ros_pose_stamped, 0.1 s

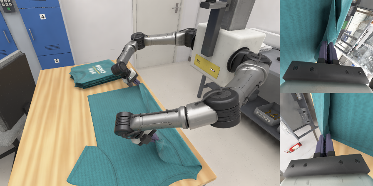R 441 -207 47, -69 0 -72, 72 0 -69, 3. L 538 269 68, -70 0 -71, -71 0 70, 4. Base. Camera 753 667 622, -29 -76 -58, -94 35 0
right_pose: {position: {x: 0.4411, y: -0.2074, z: 0.0470}, orientation: {x: -0.655, y: -0.657, z: 0.263, w: 0.265}}
right_gripper: {position: 0.0035}
left_pose: {position: {x: 0.5378, y: 0.2688, z: 0.0680}, orientation: {x: 0.654, y: -0.654, z: -0.270, w: 0.268}}
left_gripper: {position: 0.0041}
base: {forward: 0.0000, left: 0.0000, turn_left: 0.000}

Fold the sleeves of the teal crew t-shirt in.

right_pose: {position: {x: 0.4421, y: -0.2077, z: 0.0429}, orientation: {x: -0.654, y: -0.655, z: 0.268, w: 0.267}}
right_gripper: {position: 0.0004}
left_pose: {position: {x: 0.5441, y: 0.2686, z: 0.0550}, orientation: {x: 0.654, y: -0.654, z: -0.270, w: 0.268}}
left_gripper: {position: 0.0061}
base: {forward: 0.0000, left: 0.0001, turn_left: 0.000}
